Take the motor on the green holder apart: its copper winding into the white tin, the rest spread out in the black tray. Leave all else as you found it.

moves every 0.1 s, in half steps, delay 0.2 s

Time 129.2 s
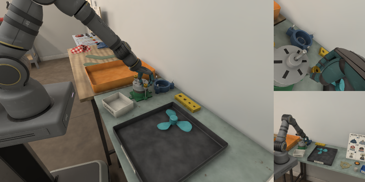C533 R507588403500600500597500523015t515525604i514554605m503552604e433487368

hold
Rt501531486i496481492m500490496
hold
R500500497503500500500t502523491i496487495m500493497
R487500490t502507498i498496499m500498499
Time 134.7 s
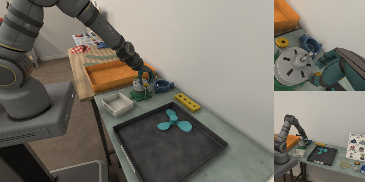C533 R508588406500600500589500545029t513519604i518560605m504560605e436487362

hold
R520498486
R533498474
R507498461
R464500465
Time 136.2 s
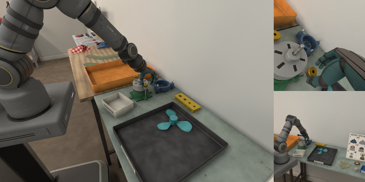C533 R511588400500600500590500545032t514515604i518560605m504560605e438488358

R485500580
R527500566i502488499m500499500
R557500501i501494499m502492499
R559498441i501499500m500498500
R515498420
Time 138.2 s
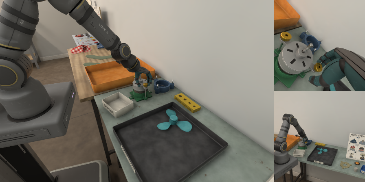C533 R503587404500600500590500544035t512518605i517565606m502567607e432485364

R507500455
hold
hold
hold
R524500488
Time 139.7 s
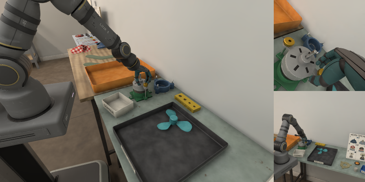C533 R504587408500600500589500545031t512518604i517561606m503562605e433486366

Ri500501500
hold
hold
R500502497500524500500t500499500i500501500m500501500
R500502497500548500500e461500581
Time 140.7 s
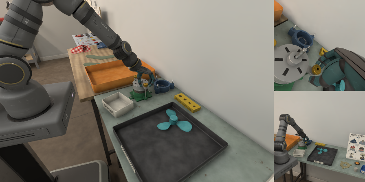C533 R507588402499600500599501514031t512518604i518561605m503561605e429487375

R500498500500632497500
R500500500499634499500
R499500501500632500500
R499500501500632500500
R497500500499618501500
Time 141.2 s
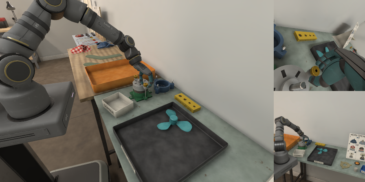C533 R508587402500600501570500429031t512517604i518561605m503561605e426499393

R497500497499578501500
R497500497
hold
hold
hold
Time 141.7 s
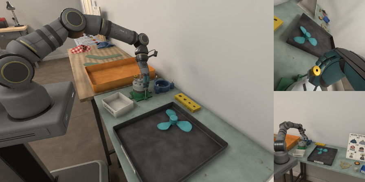C533 R507588403500600500504500400031t512517604i518561605m503561605e437515396

Rt500504500i500497500m500496500
Rt500505500i500495500m500495500
Rt500505500m500495500
Rt500505500i500495500m500495500
Rt500499500i500495500m500495500
Rt500499500i500495500m500495500
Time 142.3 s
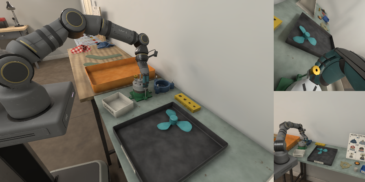C533 R507588403500600500503500400022t512521605i518557605m503556605e437515396

Ri500501500m500495500
Ri500501500m500495500
Rt500502500i500499500m500499500
Rt501509498i499492498m500497498
Rt501512497i499490498
Ri499492498m500496498
R501498499500488500500t501511497i500492497
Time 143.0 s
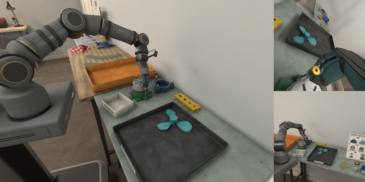C533 R507587402500600500504500400019t512521605i518555606m503551606e437515396

R501498499500450500500t501513497i500490497m501495498
R503498497500412500500t501513496
R501498499500386500500
R501498499500376500500t501514496
R501498499500374500500t501517495i499489496m500494497
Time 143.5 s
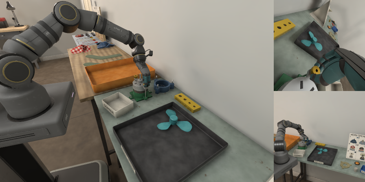C533 R507588402500600500536500407016t512523604i518553605m503551605e432509397

R501498499500374500500t502519494i499488495
R500498500501376501500t502520493i499487495m500494497
R499498499501380501500
R499498499501396501500
R499500499501410499500t501518494
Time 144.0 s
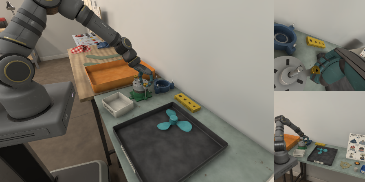C533 R508588402499600500597501475015t513523604i518553605m503550605e424493388

R499500499501420499500
R500500497501426501500
R500500497501430501500
R500500497501434501500e563524360
R499500499501428501500e563546354
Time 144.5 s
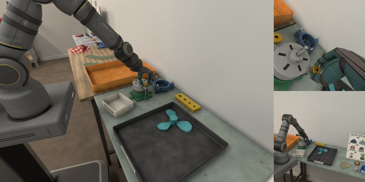C533 R507588403500600499592501540015t513525604i518554605m503551605e433486367

R499502499501410504500e572586335
R501498499503392503500
R503494497506380503500t502516495i498485495m501491497
R504494496506378503500
R503496494504376504500
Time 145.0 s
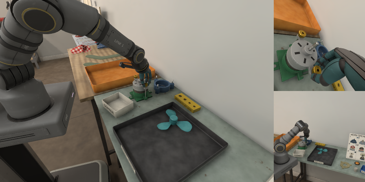C533 R507588403500600497555502584015t511525603i518553605m503552605e447498335

R502496496503376503500
R502496496501374501500
R500494497501388501500
R499494499501426501500t502519494m501493497
R497494500501464501500
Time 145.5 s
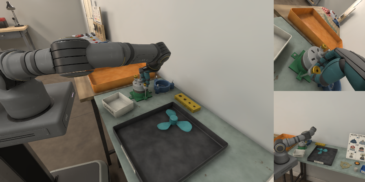C533 R508587402500600499456501590016t512523604i517553605m503551605e459526331

R499496499500490500500t501515496i500489496m501495498
R499498499t501513496i500490497
hold
Rt501511497i500492498m500497499
R501492499t500509498i500493498
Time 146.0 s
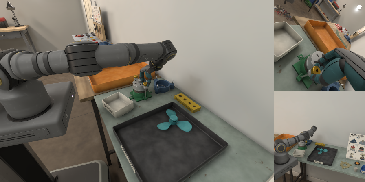C533 R507586402500600500436500577016t512523604i518553605m503551605e462530341

R502480496500504500500t500508498i499494498
R505462482500514500500t500507499
R508456462500526500500i499495499m501498499
R513472438500542500500t501507499
R516496421500552500500i500496498e469480410
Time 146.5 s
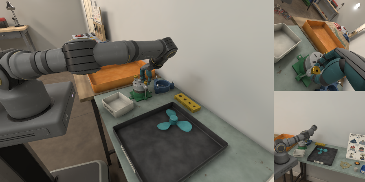C533 R508582401500600500440500580017t512522604i518553605m503551605e462528340

R519514413500560500500t501506498i500496498m500498499e461486404
R519522410500562500500
R519524413500562500500
R519526413500562500500t501506499
R519526413500562500500
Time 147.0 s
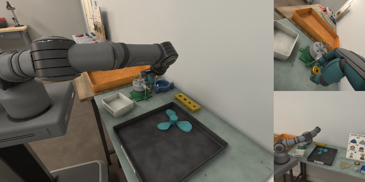C533 R512583384500600500477500597017t512522604i518553605m503551605e455523322

R519526410500562500500
R520524411500560500500
R519524413500560500500
R519524413500562500500
R519526413500562500500
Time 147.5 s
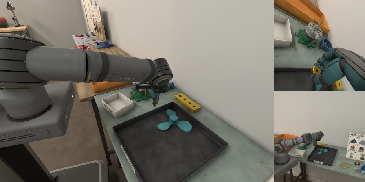C533 R516589364500600500524500597017t512522604i518553605m503551605e445519309

R520526411500562500500e468484478
R519526413500562500500
R519526413500562500500
R519530416499560499500
R517540423499554499500
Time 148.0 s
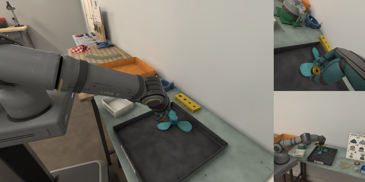C533 R520594345499600500566500575017t512522604i518553605m503551605e438516303

R514548437499544499500
R508554462500526500500
R505552482500512500500t501508498i499495499
R502544496t501506499i499496500
R501530499i499496499
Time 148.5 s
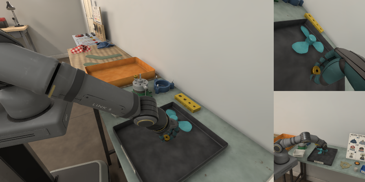C533 R523604331500600501587500550017t512522604i518553605m503551605e437514304

R500516500
hold
hold
hold
hold
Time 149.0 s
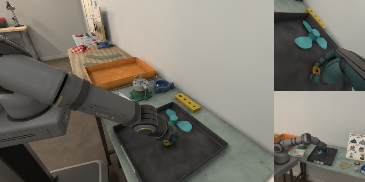C533 R523609331500600500587500549018t513522604i518553605m503551605e439517303

hold
R500500503
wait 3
Rt500504499i500497499m500499500
R500502500t500501500i500499500m500499500
R500500500t500499500i500501500m500501500
R500494500t500498500i500502500m500502500
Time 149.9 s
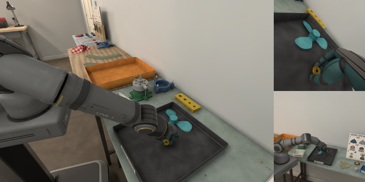C533 R523609331500600500587500549018t513522604i518553605m503551605e439517304

R500466503500502500500t500498500i500502500m500503500
R498436510500504500500t500497500i500503500m500503500
R491416539500514500500t500494500i500507500m500509500
R479416573499528501500i500508500m500510500
R471432603499538501500t500497500
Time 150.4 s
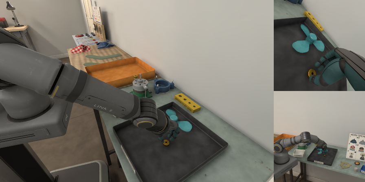C533 R523603332500600500588500548024t512519605i518556605m503555606e438514304

R465448614499544501500
R468460608500542500500
R474464594501538499500
R478468584501532499500
R478470579500530500500
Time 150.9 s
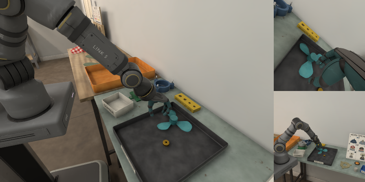C533 R516590354499600500598501521036t512515605i518564605m503564606e437490332

R478472579500530500500
R477472580500530500500
R478470582499530499500e448500613
R474468594497534500500e440506610
R469460612497542500500e431514607
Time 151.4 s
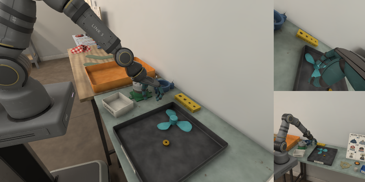C533 R511584371499600501600501498036t512515605i518564605m503564606e430483362

R465454631499550499500e426522602
R461452639499552499500
R459454642499554499500
R459458642500552500500
R460474638500552500500
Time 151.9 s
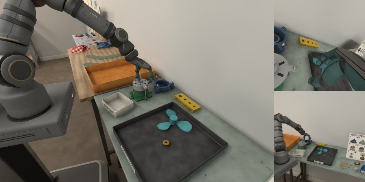C533 R504576397500600500593500464036t512515605i518564605m503564606e416486384

R462496628500550500500
R468530605500540500500
R474560577500530500500
R486572544501518501500
R494570520
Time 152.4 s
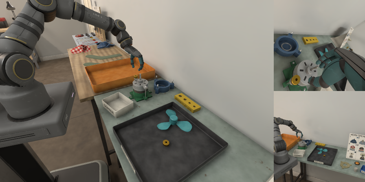C533 R496574425500600500575500433036t512515605i518564605m503564606e412499399

R500558506
R500544500
R501528499
hold
hold
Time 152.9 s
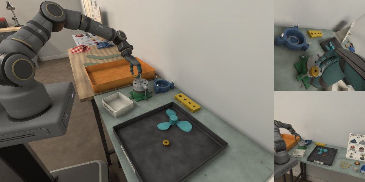C533 R495587429500600500571500429036t512515605i518564605m503564606e414509405

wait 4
R502498496
hold
hold
hold
Rt500502500i500498500m500498500
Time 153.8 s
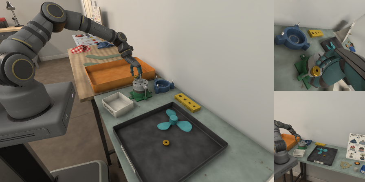C533 R495588429500600500571500429036t512515605i518564605m503564606e415509405

Rt500506500i500495500m500494500
Ri500495500
Rt500505500i500495500m500494500
Rt500505500i500494500m500494500
Rt500504500i500495500m500494500
Rt500505500i500494500m500494500
Rt500499500i500494500m500494500
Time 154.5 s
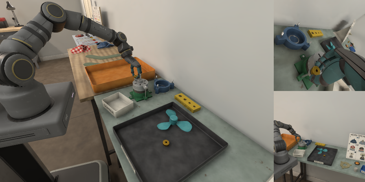C533 R495588429500600500571500429023t513521605i518557605m503557606e415509405

Rt500503499i500497499m500498499
Rt502516495i499490496m501495497
Rt503529488i499484492m501492495
Rt504533485i499480491m501489495
Rm500489495
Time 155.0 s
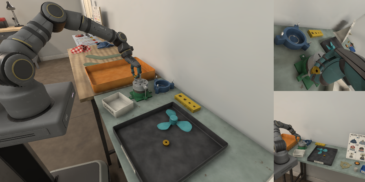C533 R495588429500600500571500429017t513523604i518553605m503552605e415509405

R501498499500468500500m500488495
R503498497500422500500
R502498496500384500500i494484493m501487494
R500498494500366500500
R500500494500370500500
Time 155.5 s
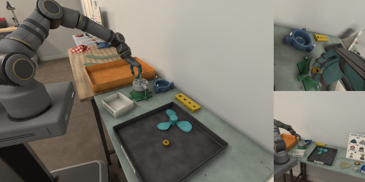C533 R495589429500600500587501450012t513525604i522549604m502552605e413506404

R499502493500380500500
R499500493500396500500
R500496494501430499500t495528487i501480492m502489495
hold
R500498494t492527487i502479491
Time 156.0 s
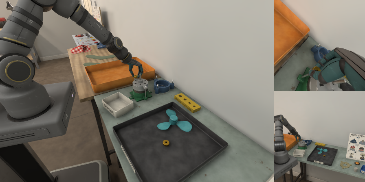C533 R495589429499600500593501536011t521528603i515552605m502550605e420491387

Rt491527487
hold
R500498489t493518493i496491496m500491496
R492498480t499504499i497502501m500495499
R478498480t502498500i498507502m500498499
